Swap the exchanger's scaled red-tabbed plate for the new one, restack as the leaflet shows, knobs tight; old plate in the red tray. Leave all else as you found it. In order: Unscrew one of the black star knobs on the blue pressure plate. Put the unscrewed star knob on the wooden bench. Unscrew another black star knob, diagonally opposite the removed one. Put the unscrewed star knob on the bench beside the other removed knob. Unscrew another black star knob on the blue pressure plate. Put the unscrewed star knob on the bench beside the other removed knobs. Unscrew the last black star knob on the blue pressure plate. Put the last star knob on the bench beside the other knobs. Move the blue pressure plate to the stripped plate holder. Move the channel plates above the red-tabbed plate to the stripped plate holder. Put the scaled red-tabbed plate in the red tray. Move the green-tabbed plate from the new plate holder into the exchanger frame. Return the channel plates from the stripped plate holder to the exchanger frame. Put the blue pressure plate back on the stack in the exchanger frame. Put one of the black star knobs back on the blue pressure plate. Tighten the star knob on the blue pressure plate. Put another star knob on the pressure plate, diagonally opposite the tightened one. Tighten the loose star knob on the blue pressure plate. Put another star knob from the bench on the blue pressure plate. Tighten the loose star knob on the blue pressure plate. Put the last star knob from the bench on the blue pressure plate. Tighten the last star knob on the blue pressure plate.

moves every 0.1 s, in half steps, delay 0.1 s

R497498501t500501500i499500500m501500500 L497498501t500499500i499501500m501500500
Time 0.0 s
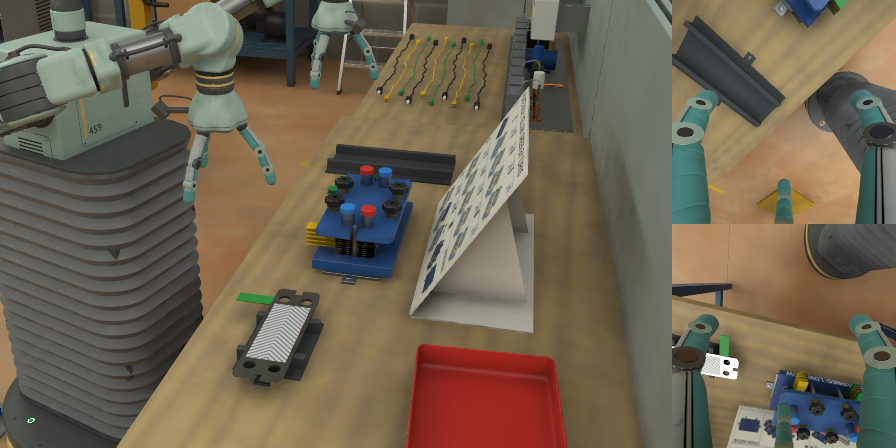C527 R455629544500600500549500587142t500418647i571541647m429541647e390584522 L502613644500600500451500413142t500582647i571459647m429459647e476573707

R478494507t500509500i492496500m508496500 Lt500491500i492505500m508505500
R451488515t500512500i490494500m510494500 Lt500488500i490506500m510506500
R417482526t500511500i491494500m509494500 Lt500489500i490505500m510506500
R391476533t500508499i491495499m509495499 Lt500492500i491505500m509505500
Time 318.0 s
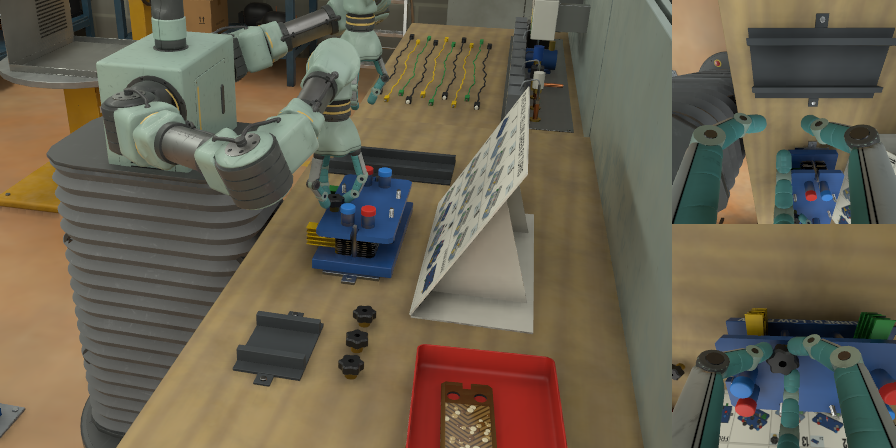C527 R502647564502600496567502574030t500476646i522501645m487519645e472609506 L514629649500600500596500529043t500529647i526485646m475485646e519593715

Rt500497500i501503500m496501500
Rt500495499i504506500m492500500
R499490502t500495500i505508501m491498501
R497478501502500501500t500498500i502511501m492497501
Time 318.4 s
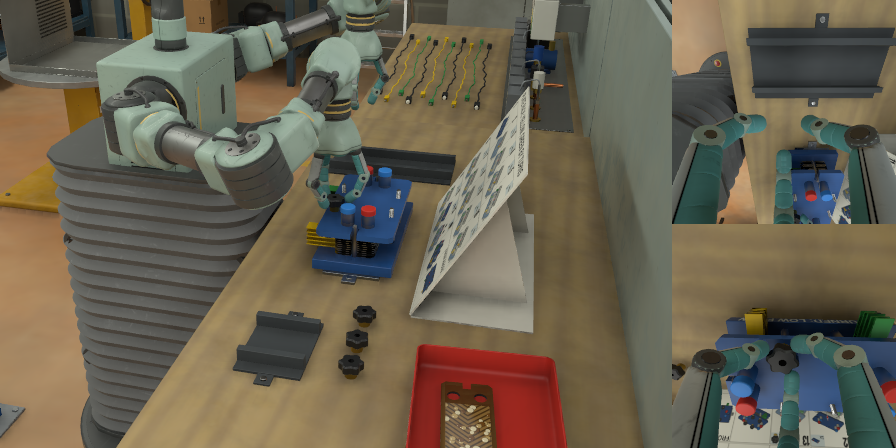C527 R502647564502600496567502574036t500473646i524504645m483520645e472608506 L514629649500600499596500529043t500529647i526485646m475485646e519593715

R499456490502492501500i500508501m495497501
R502434475503476502500t500500501i499505501m497498501
R507430447503450502500
R513446415503420502500m499499500
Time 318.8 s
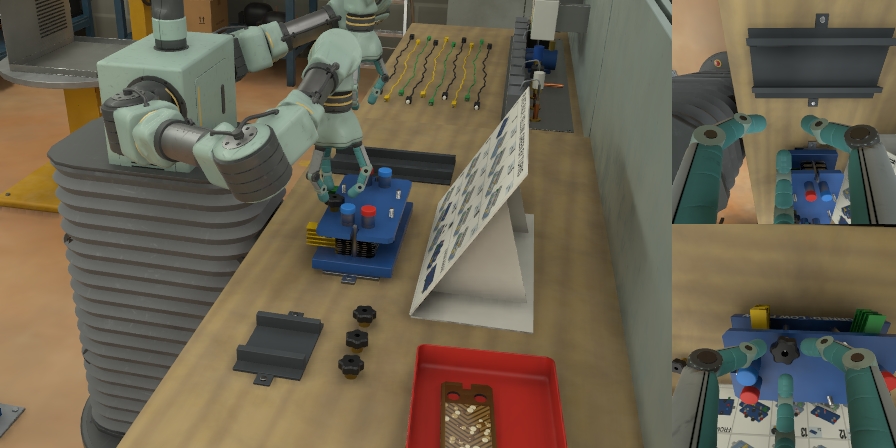C527 R503640562501600497562502579044t500470647i526514646m475516647e469602505 L514629649500600499596500529043t500529647i526485646m475485646e519593715

R519470390503396502500
R522488377503384502500
R521494375503380502500
R520496376502380501500
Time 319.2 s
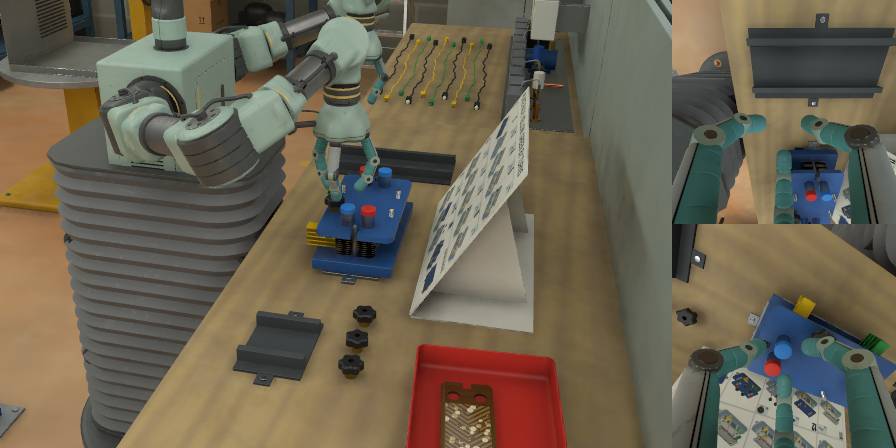C527 R506635545500600500511500599044t500470647i526515646m474515647e456596497 L514629649500600499596500529043t500529647i526485646m475485646e519593715

R521498379500380500500
R522500377498378499500
R522506377497378498500
R522522377497380498500
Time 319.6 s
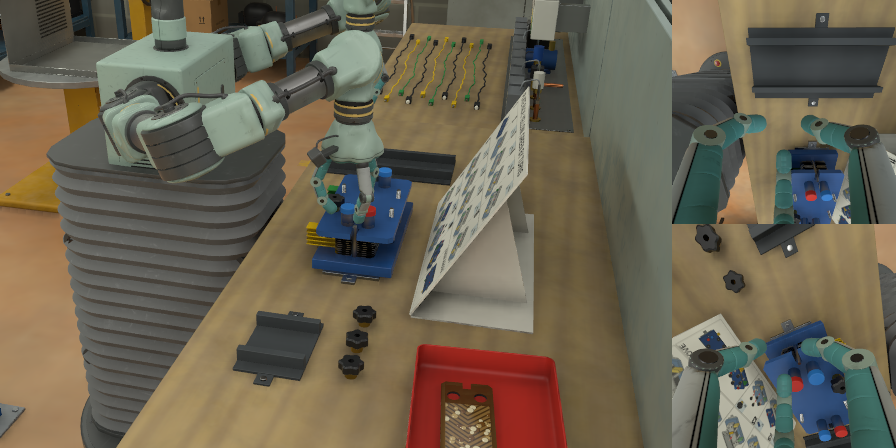C527 R510635525499600501446499584044t500470647i526515646m474515647e448593494 L514629649500600500596500529043t500529647i526485646m475485646e519593715

R519544382499386497500
R515574402498404499500
R511594426498426499500
R506598456498452499500
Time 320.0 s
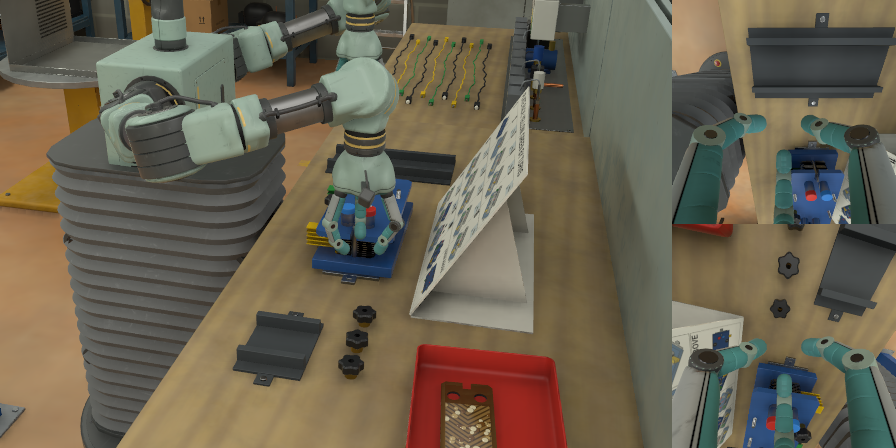C527 R513643506500600501408499538044t500470647i526515646m474515647e445596492 L514629648500600500596500529043t500529647i526485646m475485646e519593715

R503584478498474499500
R500552493
hold
hold
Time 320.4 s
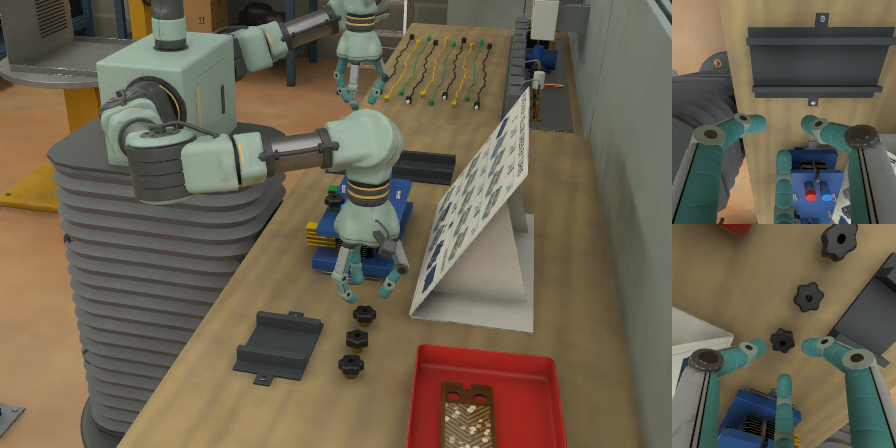C527 R514657502500600501403499523044t500470647i526515646m474515647e444602491 L514629648500600500596500529043t500529647i526485646m475485646e519593715

R498498503
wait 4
R498496503
hold
hold
R501512506500498500500
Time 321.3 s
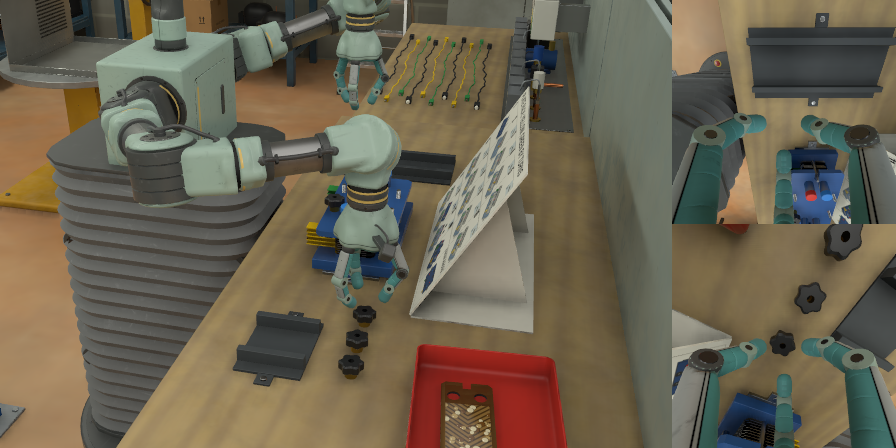C527 R514657502500600500403500523044t500470647i526515646m474515647e444602490 L514629648500600500596500529043t500529647i526485646m475485646e519593715

R503526507
R503534507
R502532504
R501528503
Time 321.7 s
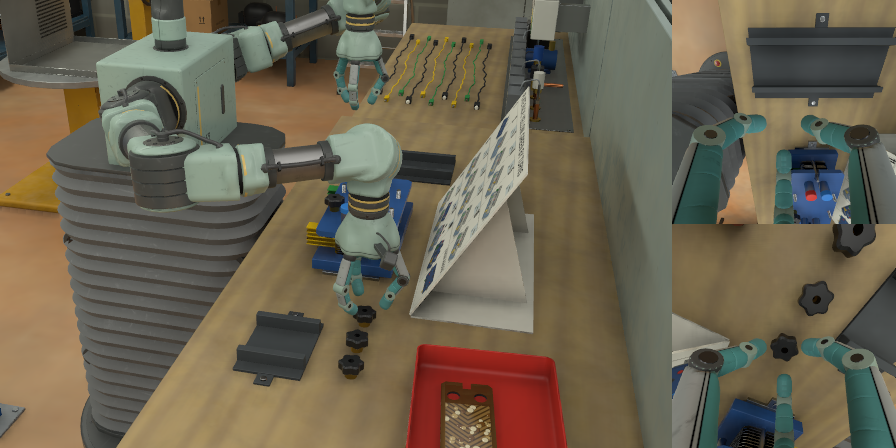C527 R514662502500600500402500522044t500470647i526515646m474515647e445604490 L514629648500600500596500529043t500529647i526485646m475485646e519593715

R498524503
R498516503
hold
hold
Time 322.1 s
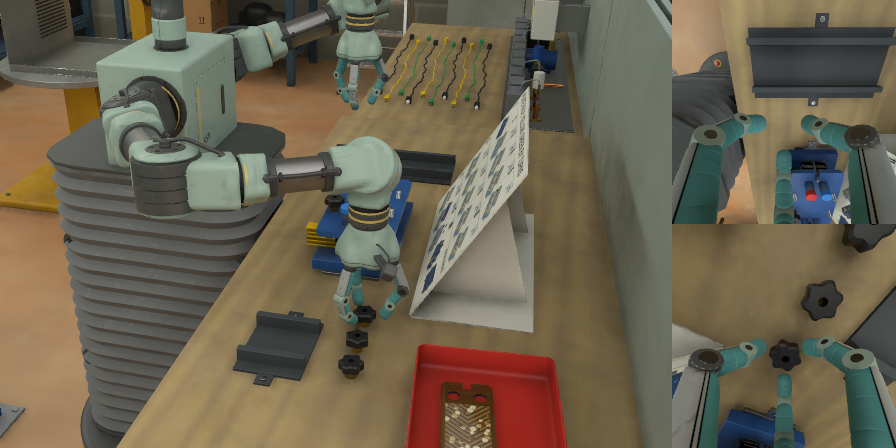C527 R514665503500600500402500522044t500470647i526515646m474515647e445606490 L514629648500600500596500529043t500529647i526485646m475485646e519593715

hold
Rt500505500i496498500m503498500
Rt500506500m504497500
R497496501t500506500i496498500
Rt500506500i496498500m504497500
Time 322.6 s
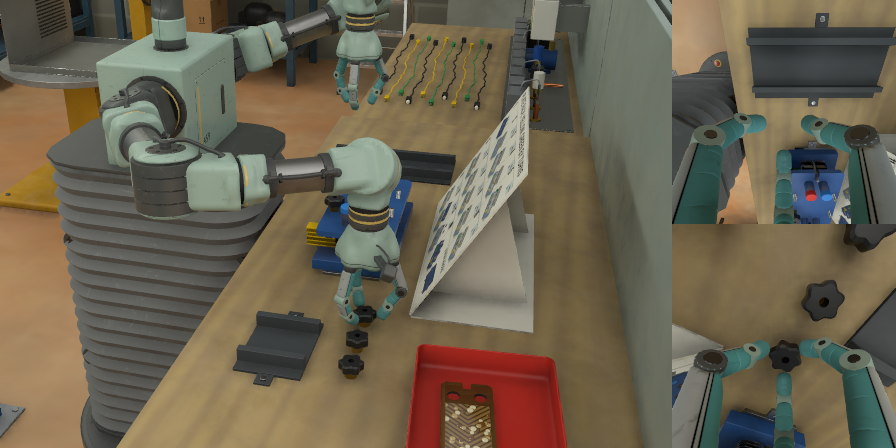C527 R514665503500600500402500522036t500475647i523513647m477513647e445606490 L514629648500600500596500529043t500529647i526485646m475485646e519593715

Rt500506500i496498500m504498500
Rt500501500i499500500m504498500
Rt500504499i497498499m503498499
R499494502t500508496i490494495m509494495
R499484502t500511495i487492494m512493494
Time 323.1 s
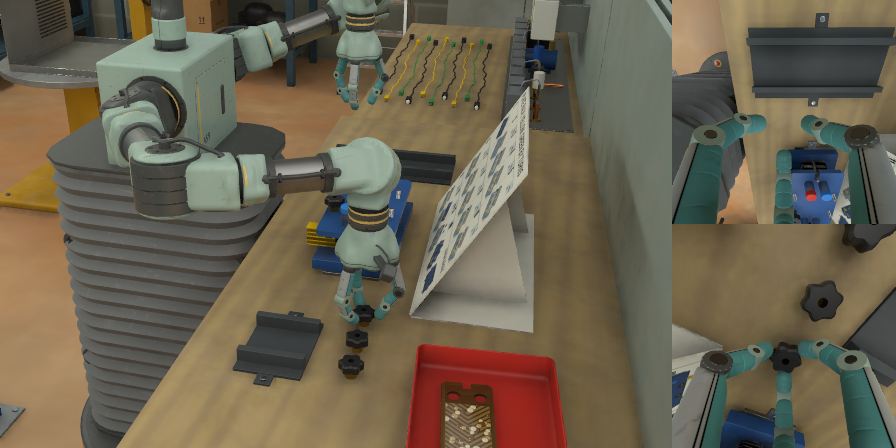C527 R514665502500600500402500522031t500478647i521513647m480512647e445606490 L514629648500600500596500529043t500529647i526485646m475485646e519593715

R498466503
R500438507498496499500m511494495
R499412512498488499500
R505392525500472500500
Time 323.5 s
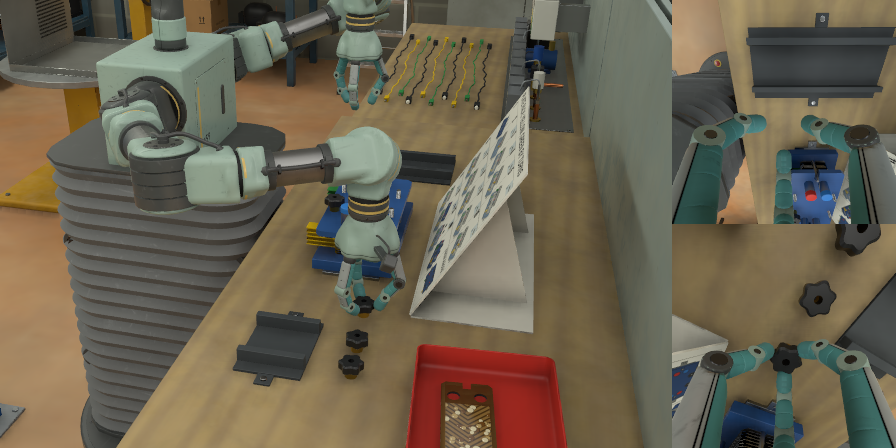C527 R515658503500600500402500520030t500479647i521513646m480512646e445602491 L514629648500600500596500529043t500529647i526485646m475485646e519593715

R507382541500452500500
R513386564500426500500
R516398580500402500500
R519422597500384500500
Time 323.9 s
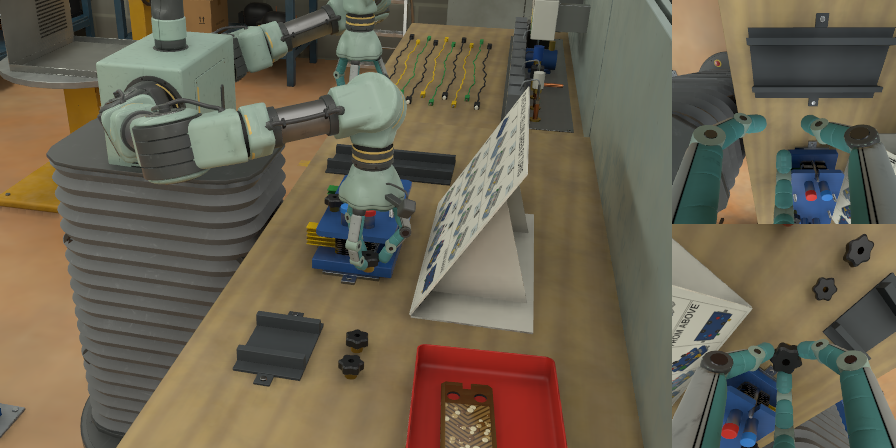C527 R517640511501600500401501485029t500479647i521513646m480512646e448591495 L514629648500600500596500529043t500529647i526485646m475485646e519593715

R520444603499374502500t500510496i486491494m512492494
R521464605500370500500t500512495i485490493m514491493
R521478605500370500500t500513494i483490492m515490492
R521488605500370500500
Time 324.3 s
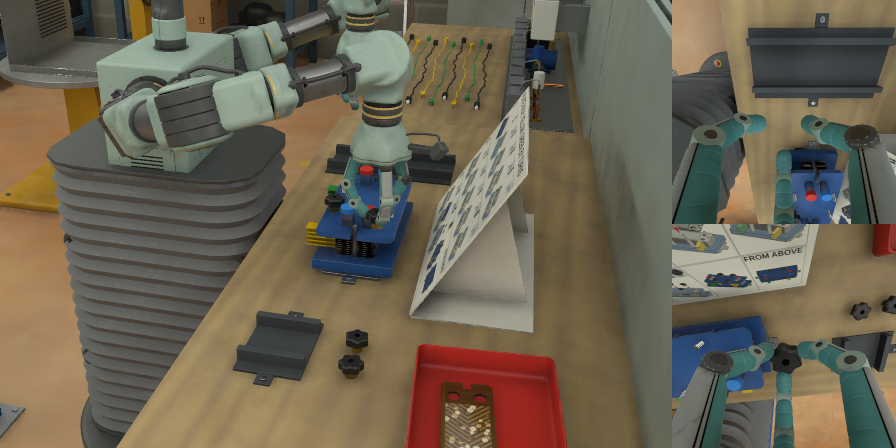C527 R520633528500600500435500424029t500479647i521512646m480511646e455584501 L514629649500600500596500529043t500529647i526485646m475485646e519593715

R523494607500370500500
R523496607500370500500m516491492
R523498607501368498500
R521498605501368498500
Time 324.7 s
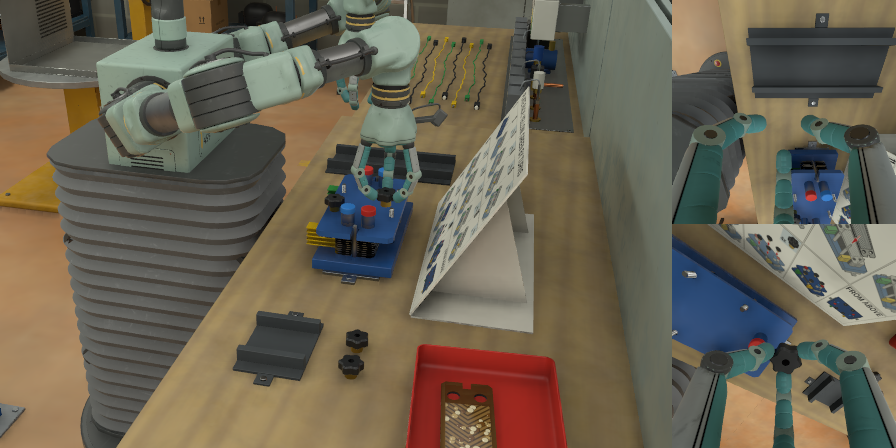C527 R524632545500600500503500400029t500479646i520513646m480511646e464580509 L514629649500600500596500529043t500529647i526485646m475485646e519593715

R521498605501368498500
R521496605500370500500
R521496605500370500500
R523496607500370500500
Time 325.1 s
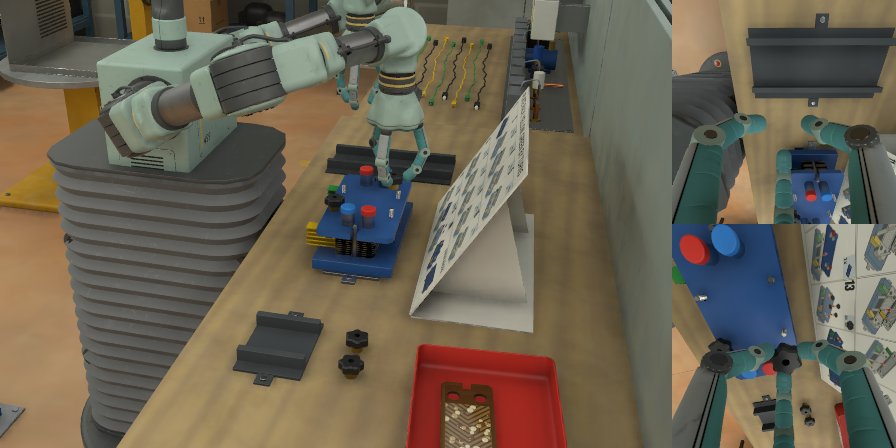C527 R528632562500600500570500429029t500479646i520513646m480511646e473577519 L514629649500600500596500529043t500529647i526485646m475485646e519593715

R520500603500374500500
R516512583500396500500
R510524560500424500500
R505524532500458500500
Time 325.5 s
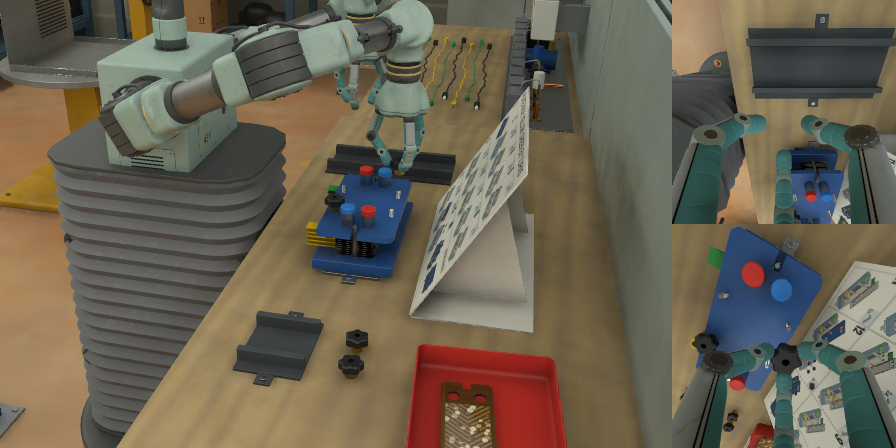C527 R532634577500600499599500483029t500479646i520513646m480511646e480576528 L514629649500600499596500529043t500529647i526485646m475485646e519593715

Rt500509496i489492495m511494495
R498502503501494498500
hold
hold
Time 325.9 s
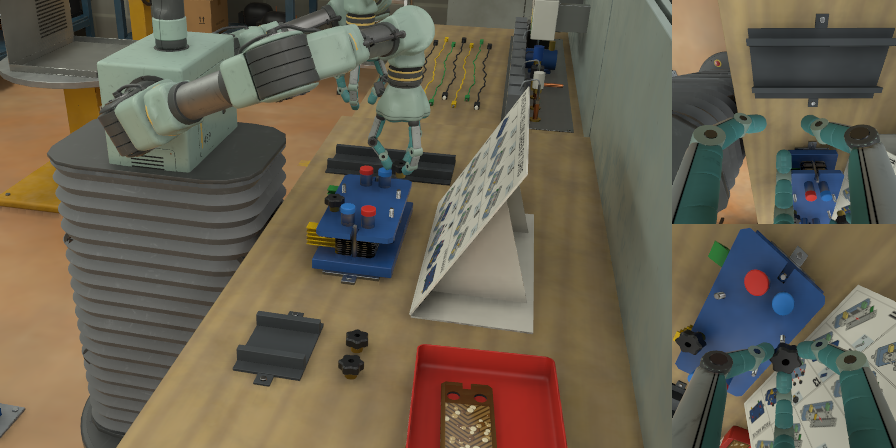C527 R532636578500600500600500492029t500479646i521512646m480512646e481577530 L514629649500600499596500529043t500529647i526485646m475485646e519593715

hold
R498498499
hold
R498500496
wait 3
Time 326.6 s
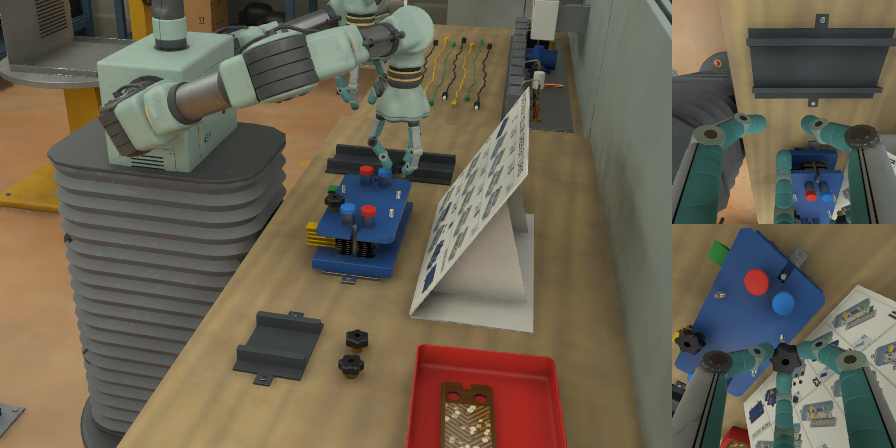C527 R532636578500600500600500492029t500479646i521512646m480512646e481578529 L514629649500600499596500529043t500529647i526485646m475485646e519593715

hold
R496508495
R496518492501500503500
R496528492
R496530495
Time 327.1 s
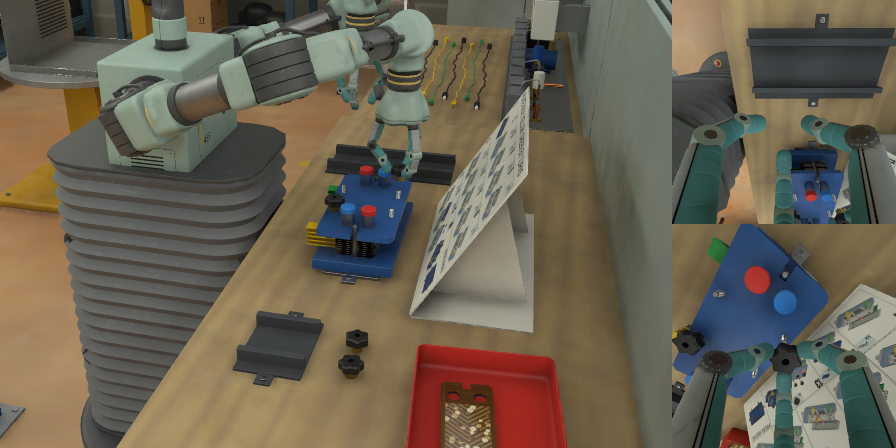C527 R532638577500600500600500492029t500479646i521512646m480512646e481578528 L514629649500600499596500529043t500529647i526485646m475485646e519593715

R497526498500500500500
R496520499
R497516501
R497514501
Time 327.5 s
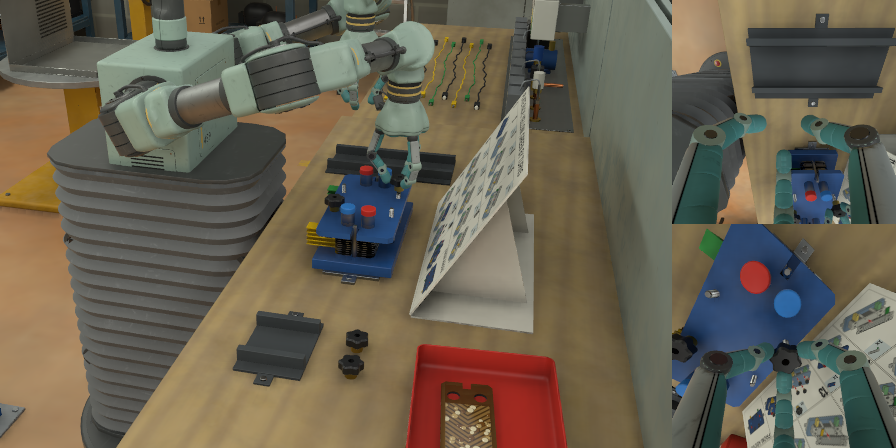C527 R532643577499600500600501492029t500479646i521512646m480512646e482581527 L514629649500600499596500529043t500529647i526485646m475485646e519593715

R498514499
R498512499
hold
Ri487492494m511493495
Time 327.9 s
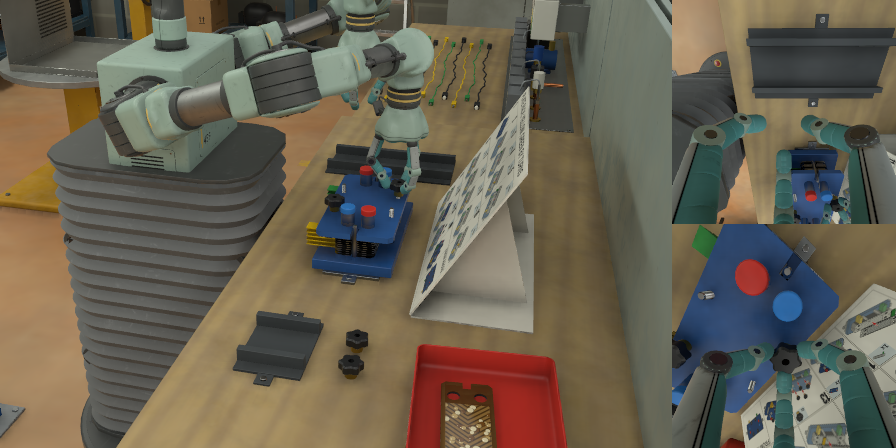C527 R532645577499600500600501492029t500479647i521512646m481511646e482583527 L514629649500600499596500529043t500529647i526485646m475485646e519593715

Rt500511496i486492494m512493495
Rt500512495i485491493m513492494
Ri484491492
Rt500513494i483490491m515491492
R498500499500512500500t500522489i473485484m524485485
R498500499500534500500t500531481i463479471m535479472
R497500501500570500500t500532480i462478470m536479471
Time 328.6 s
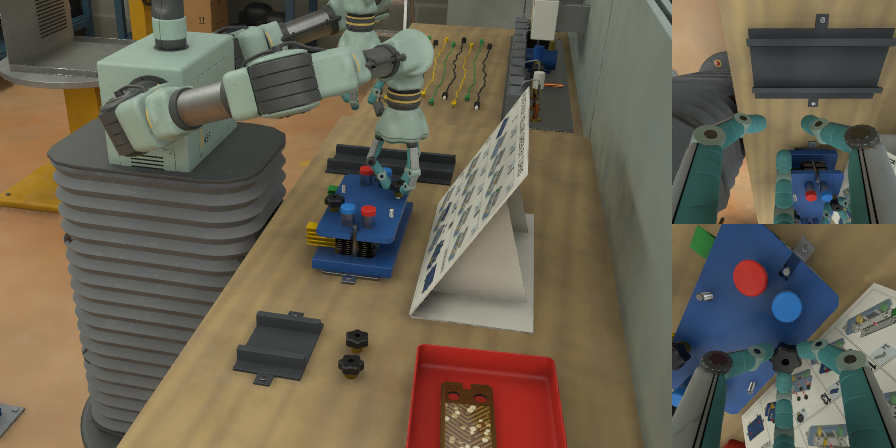C527 R532645577499600500599501486028t500479646i521511646m481511645e482583527 L514629649500600499596500529043t500529647i526485646m475485646e519593715

R497498501500604500500
R499498502498630499500
R500498500498642499500t500529483i464480473m533479475
R500498500498648499500t500524487i469484480m527483482
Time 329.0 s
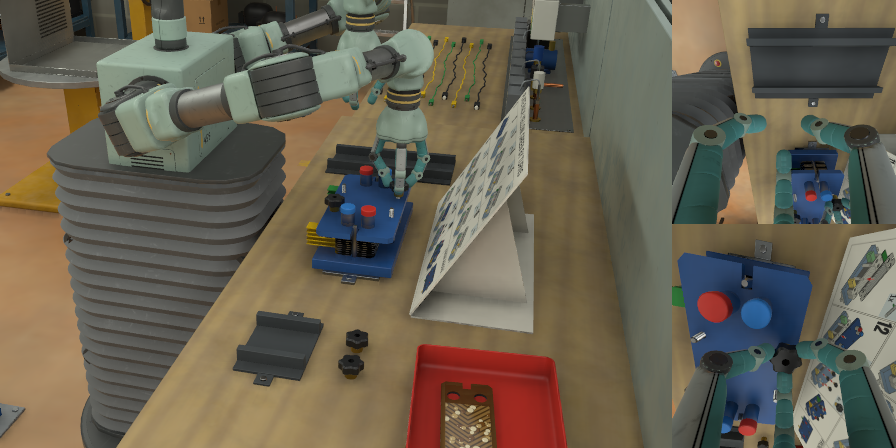C527 R532645577499600500571500430027t500480646i521511646m482511645e483584527 L514629649500600499596500529043t500529647i526485646m475485646e519593715

R500498500500650500500t500526486i468483478m529482480
R498498499500650500500t500529483i465480474m533480475
R498498499500650500500t500532480i462478470m536478471
R498498499498648499500i462479470
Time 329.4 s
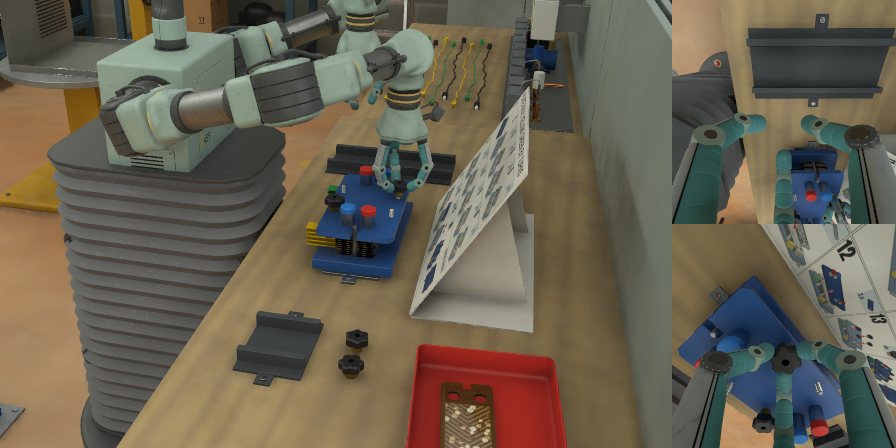C527 R532645578499600500495500400027t500480646i520511646m481511645e484587526 L514629649500600499596500529043t500529647i526485646m475485646e519593715

R497498498498648499500
R497498498500648500500e509528497
R497498498500650500500
R497498498500650500500
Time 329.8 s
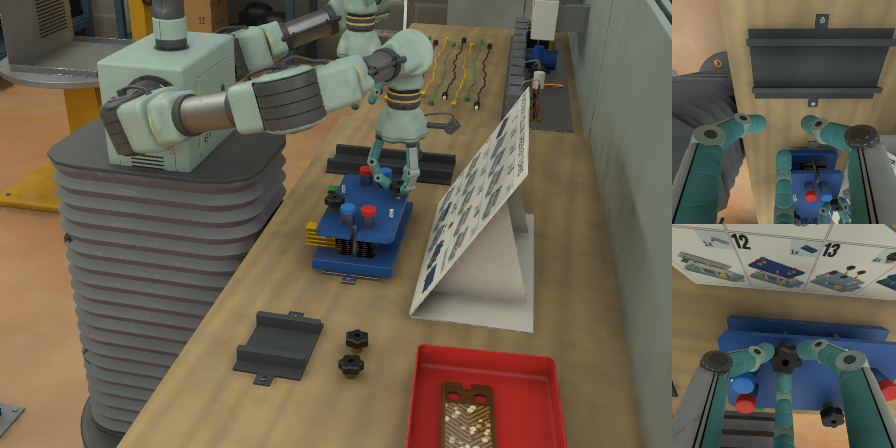C527 R532645578500600500423500436027t500480646i520511646m481511645e485590525 L515629649500600499596500529043t500529647i526485646m475485646e519592715

R495498497499650502500
R495498497499650502500
R494498498500650500500
R494498498500648500500
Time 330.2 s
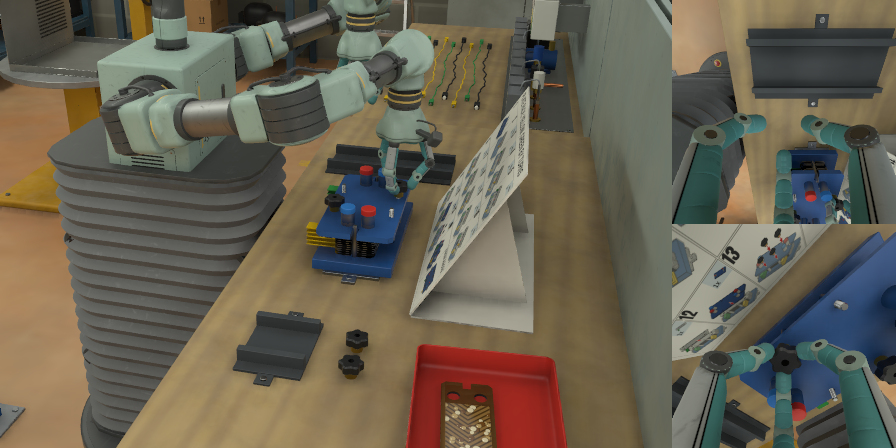C527 R532646578500600500401500515027t500480646i520511645m481510645e485593525 L515629649500600499596501529043t500529647i526485646m475485646e519592715

R494498498500648500500
R493498500501648503500
R494498501501650503500
R494498501499650502500e511536505
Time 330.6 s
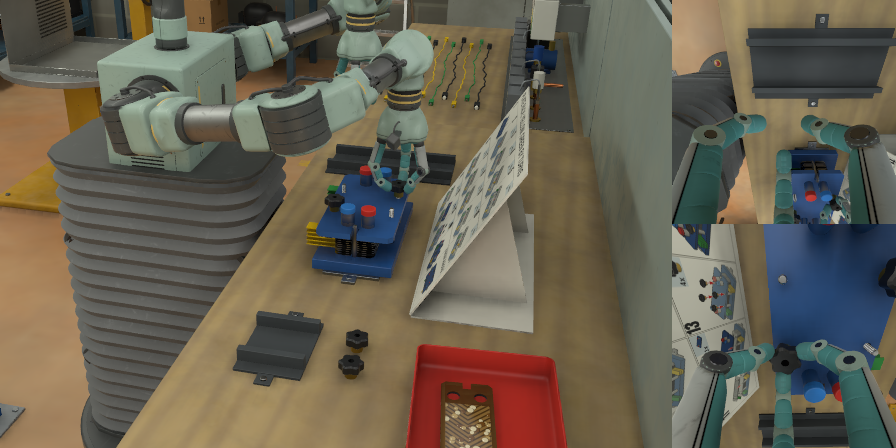C527 R532646577500600500445500584027t500480646i519512645m481510645e486597525 L515629649500600499596500529043t500529647i526485646m475485646e519592715

R494500501500648500500
R494500501500648500500
R494498501500648500500
R496498502499648502500
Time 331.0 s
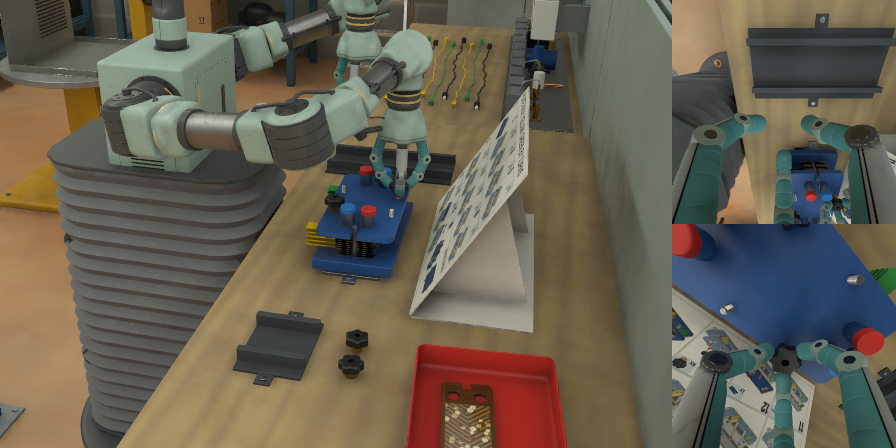C527 R532646577500600500525500597027t500480646i519512645m481510645e488603525 L514629649500600499596500529043t500529647i526485646m475485646e519593715

R496498502500648500500
R496498502500624500500
R496500502500580500500
Ri463477470m537480471
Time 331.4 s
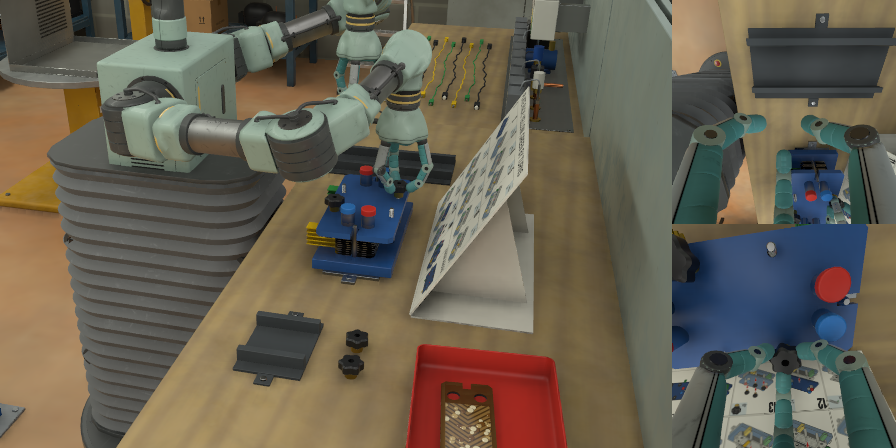C527 R532646577500600500583500556027t500480646i519512645m481510645e489607526 L514629649500600499596500529043t500529647i526485646m475485646e519593715

Rt500529483i466479474m534481475
Rt500531480i463477470m537479471
hold
Rt500525487i470482480m529483481
R499494502t500509496i489493495m511494495
R499488502500494500500t500499500i501500500m499500500
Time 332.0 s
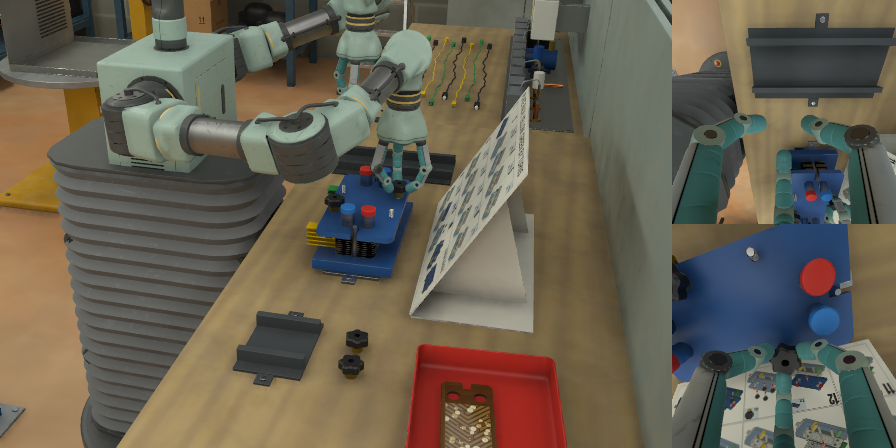C527 R532646577500600500586500552028t500480646i520511646m481511645e489607526 L514629649500600499596500529043t500529647i526485646m475485646e519593715

R499484502500476500500t500498500i502501500m499501500
R497480501501450498500t500497500i502501500m498502500
R497482501503412499500t500497500i503502500m498502500
R497488501503382499500t500494499i504503500m495503500
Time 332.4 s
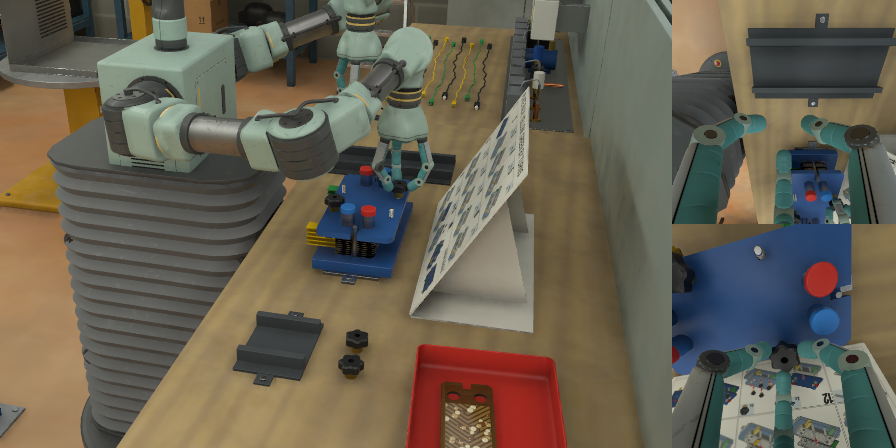C527 R532644577500600500576500564034t500476646i522513646m478512646e488604526 L514629649500600499596500529043t500529647i526485646m475485646e519593715

R497494501503362499500t500495500i503502500m496502500
R498498499503354499500
R498498499503352499500e496478499
R498498499501352498500
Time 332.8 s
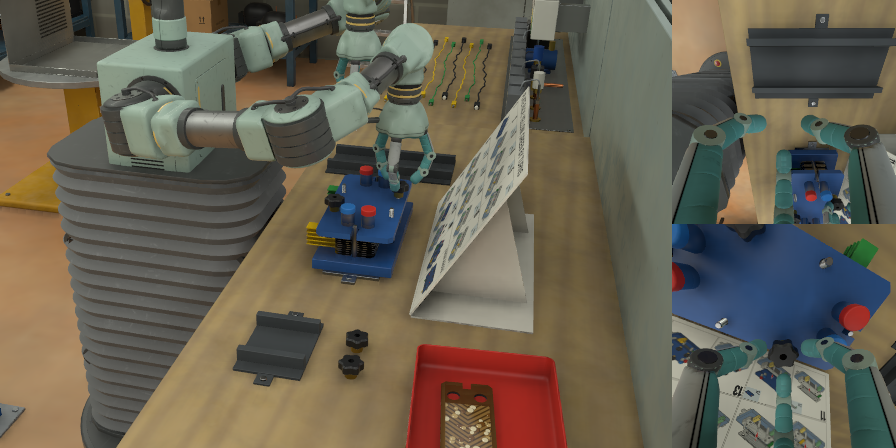C527 R532643578499600501511499599043t500470646i525515646m474515646e487599525 L514629649500600499596500529043t500529647i526485646m475485646e519593715

R497496501501352498500
R497496501502352497500
R497496501504352498500
R497498501504352498500
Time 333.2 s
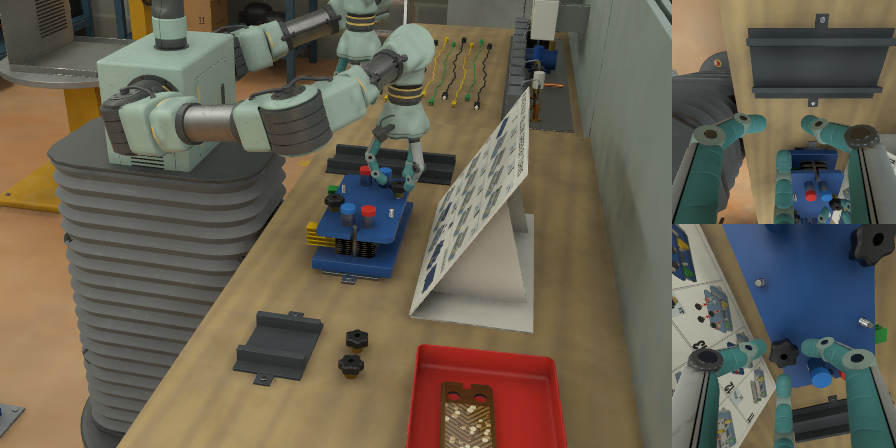C527 R532643578499600501434498575043t500470646i526515646m474515646e486595525 L514629649500600499596500529043t500529647i526485646m475485646e519592715

R498498499502352497500
R498498499502352497500
R498496499502350497500
R497496501504350498500
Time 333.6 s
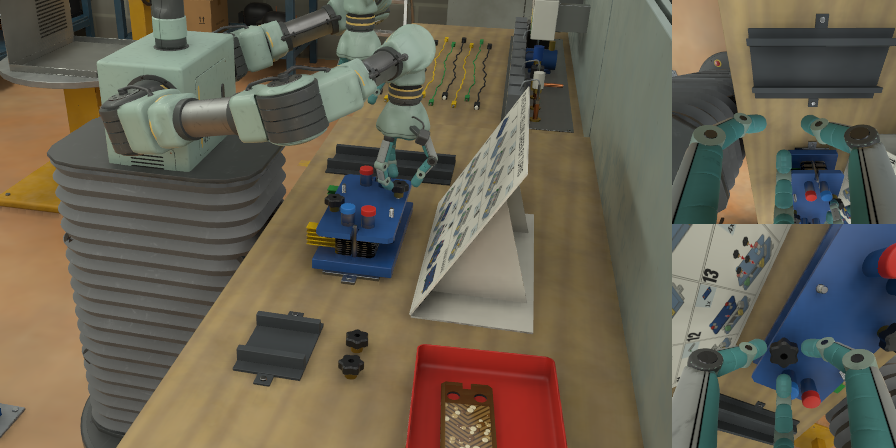C527 R532643577499600502400499502043t500470646i526515646m474515646e485591525 L514629649500600499596500529043t500529647i526485646m475485646e519592715

R497496501505350496500
R497498501505352496500e498490503
R498498499503352495500
R498498499503352495500
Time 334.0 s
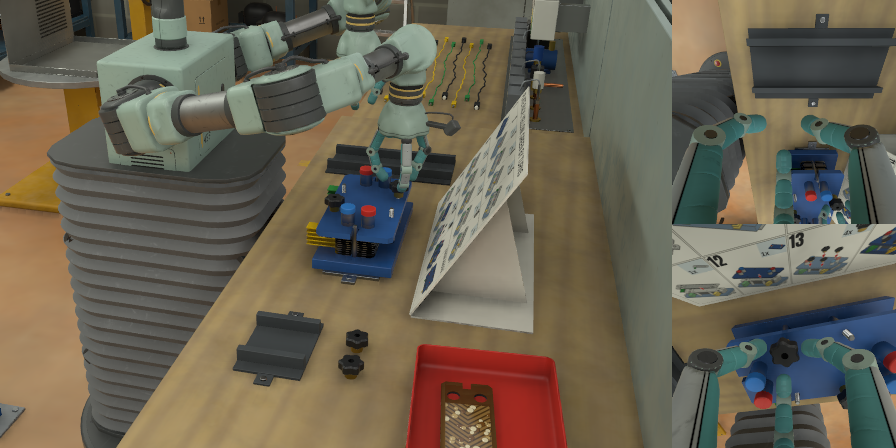C527 R532643578498600503432501426043t500470646i526515646m474515646e484588525 L514629649500600499596500529043t500529647i526485646m475485646e519593715

R497496501503352495500
R497496501503352495500
R497496501503352495500
R498498499504352493500
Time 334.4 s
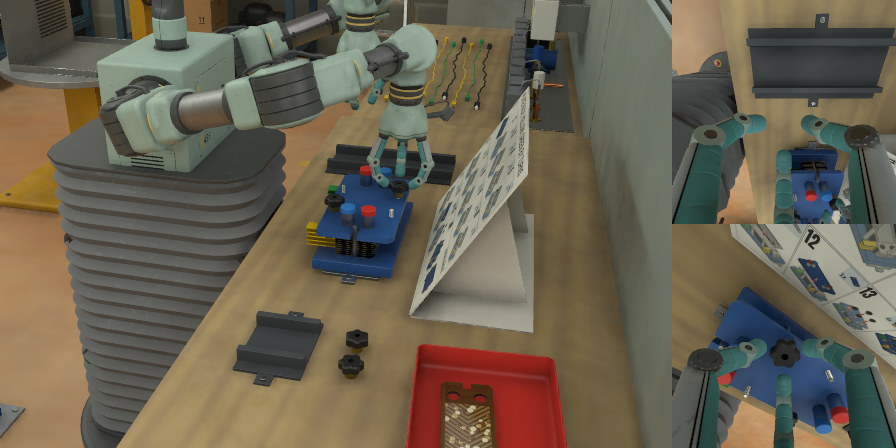C527 R532643578498600503509504400043t500470646i526515646m474515646e483585526 L514629649500600499596500529043t500529647i526485646m475485646e519593715

R498502499506352494500
R498504499506352494500
R497510501504352493500
R497514501504358493500
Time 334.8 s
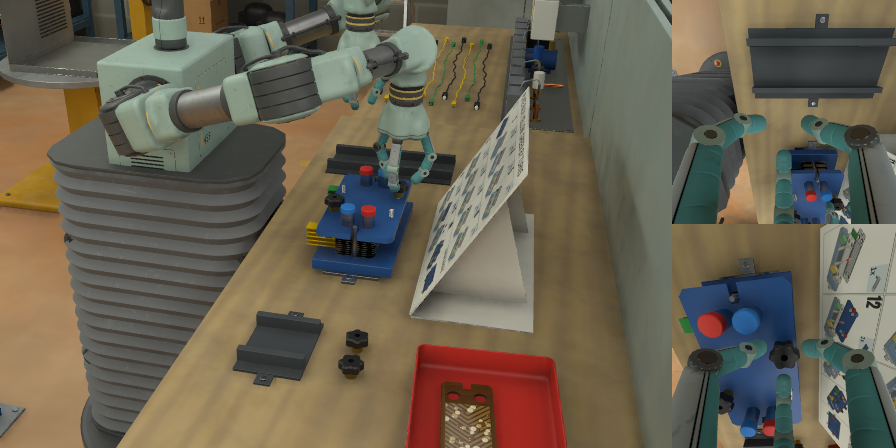C527 R532643578498600505580505440043t500470646i526515646m474515646e482584526 L514629649500600499596500529043t500529647i526485646m475485646e519593715

R497512501503398495500
R497506501501442498500
hold
hold
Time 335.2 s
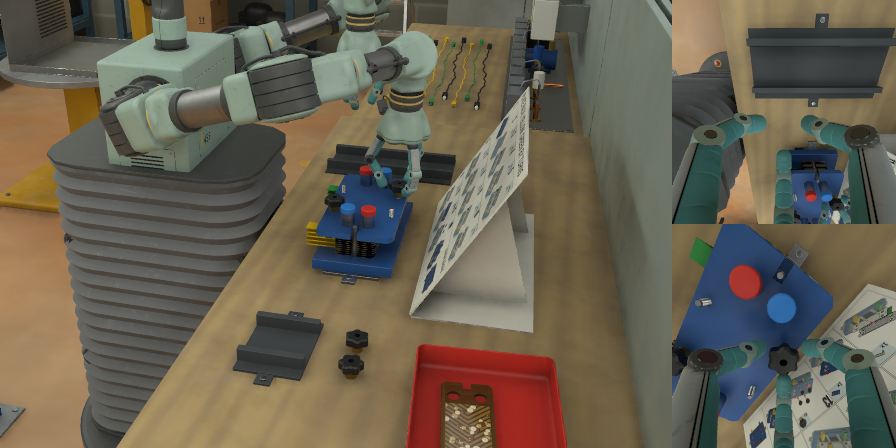C527 R532645578497600505600503491043t500470646i526515646m474515646e483584526 L514629649500600499596500529043t500529647i526485646m475485646e519593715

hold
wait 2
Rt500504500i497498500m503499500
R498498499501502498500
Rt500504500m503498500
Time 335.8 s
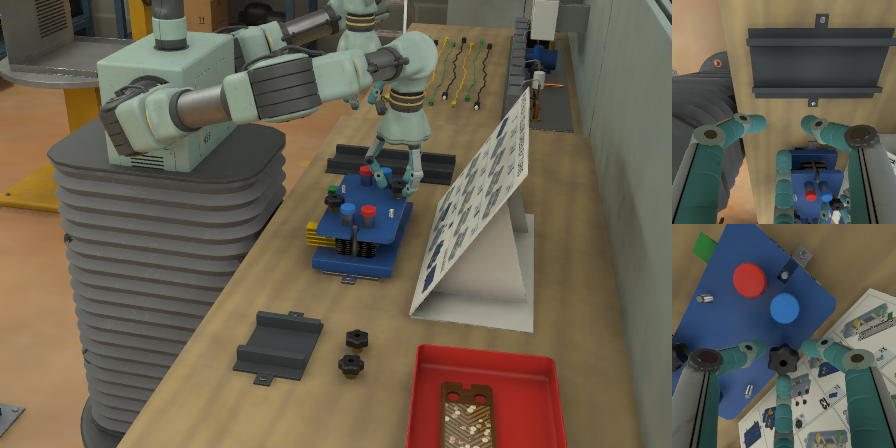C527 R532645578497600505600503492041t500472646i524514646m475514646e483584526 L514629649500600499596500529043t500529647i526485646m475485646e519593715

Rt500504500i497498500m503498500
R496498499500502500500t500504500i497498500m503498500
R497498501500506500500t500499500i497498500m503498500
R497498501499524502500t500499500i497498501m499501501
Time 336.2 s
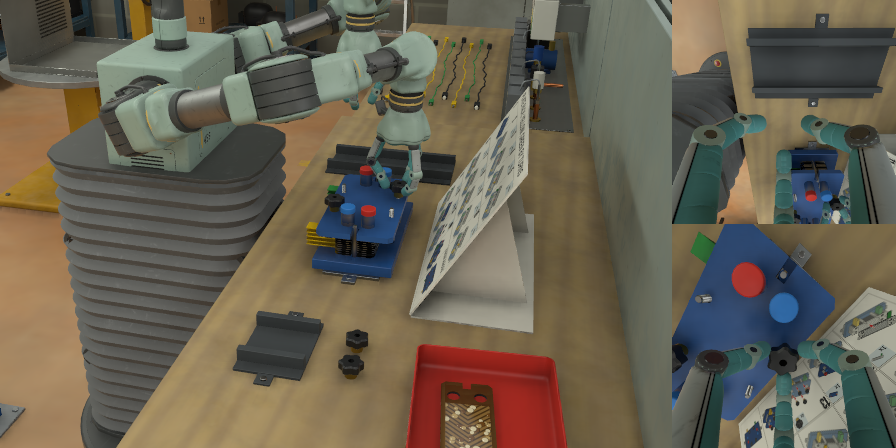C527 R532645578498600505600503491033t500476647i521512646m478513646e482585526 L514629649500600499596500529043t500529647i526485646m475485646e519593715

R497498501499550502500i497498500
R497498501498586503500t500507498i493497497m507496497e507514500
R497498501498618506500t500517493i481490489m520488489
R497498498497638508500t500517492i480490488m522486488
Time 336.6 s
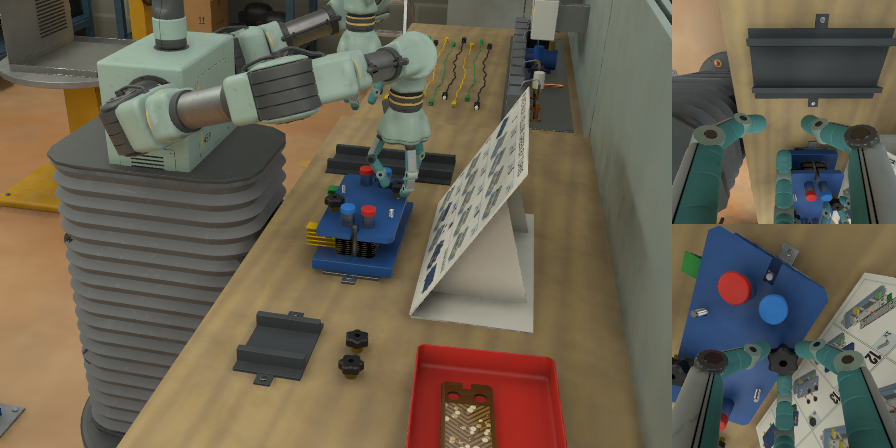C527 R532646578498600505592504461031t500477646i520510646m478514647e483586525 L514629649500600499596500529043t500529647i526485646m475485646e519592715

R497496498497646508500t500518492i478489487m524485487
R496496499497648508500t500520490i474488484m527482483
R496496499497648508500t500523488i470487481m529480480
R496496499497648508500t500526485i467485477m532478476
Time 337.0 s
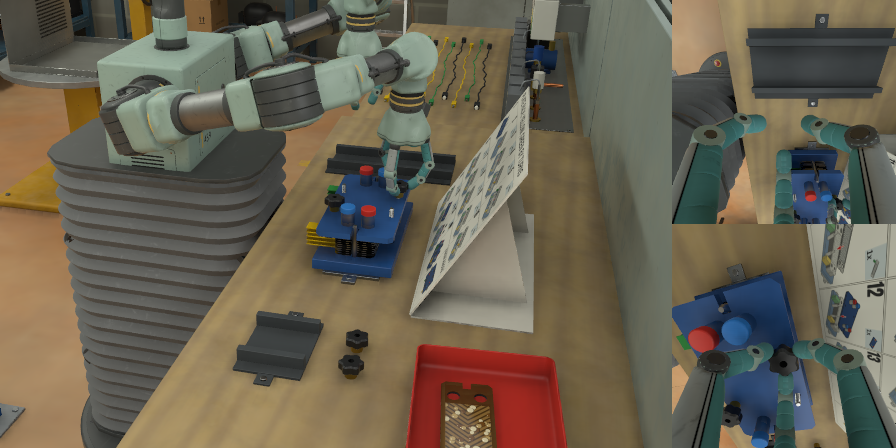C527 R532646578498600505535505407029t500479645i520508645m480514646e483588525 L515629649500600499596500529043t500529647i526485646m475485646e519592715

R496496499497648508500t500528483i464484473m535476472
R494496501497650508500t500529482i462484471m536476470
R494496501497650508500
R494494501497650508500i462485472e509524501
